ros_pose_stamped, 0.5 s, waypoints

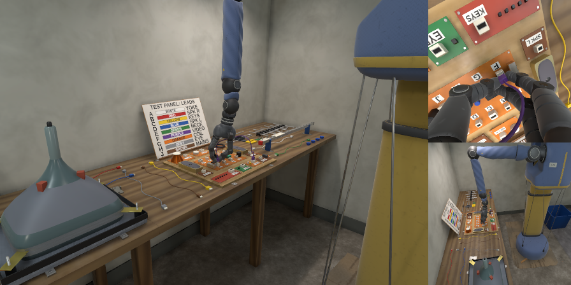R 170 -766 774, 18 -12 -98, 90 -37 21, 0, tips 0 -8 174, 15 20 179, -15 1 174. Base. Camera 960 195 1232, -59 -75 -29, -78 62 0
pose: {position: {x: 0.1701, y: -0.7658, z: 0.7743}, orientation: {x: 0.828, y: 0.550, z: 0.042, w: 0.099}}
gripper: {position: 0.0000}
thumb: {thumb_x: 0.0000, thumb_y: -0.0084, thumb_z: 0.1737}
index: {index_x: 0.0152, index_y: 0.0198, index_z: 0.1785}
middle: {middle_x: -0.0152, middle_y: 0.0006, middle_z: 0.1739}
base: {forward: 0.0000, left: 0.0000, turn_left: 0.000}

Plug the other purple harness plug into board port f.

pose: {position: {x: 0.1707, y: -0.7675, z: 0.7679}, orientation: {x: 0.828, y: 0.550, z: 0.042, w: 0.099}}
thumb: {thumb_x: 0.0000, thumb_y: 0.0124, thumb_z: 0.1623}
index: {index_x: 0.0152, index_y: -0.0052, index_z: 0.1684}
middle: {middle_x: -0.0152, middle_y: -0.0097, middle_z: 0.1687}
base: {forward: -0.0001, left: 0.0000, turn_left: 0.000}
